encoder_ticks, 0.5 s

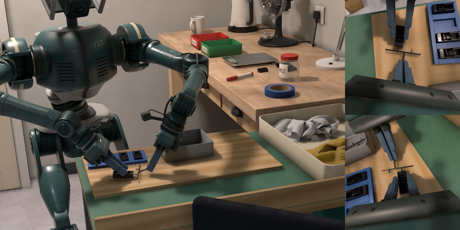R joints 91 34 -108 91 -80 28 -18, 553 -23 839, 31 63 -71, 92 -39 5, 24. L joints 84 22 -91 59 -64 72 -90, 571 59 837, -10 -50 -86, -86 47 -17, 3. Torso joints 304. Base. Camera 2033 -489 1539, -87 37 -33, 41 91 -5
3082,2432,818,3087,1142,2368,1844,24,3003,2300,1010,2722,1319,2867,1023,3,304,0,0,2048

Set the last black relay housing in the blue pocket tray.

3056,2439,859,3061,1209,2416,1721,0,3003,2300,1011,2721,1319,2868,1022,0,304,0,0,2048
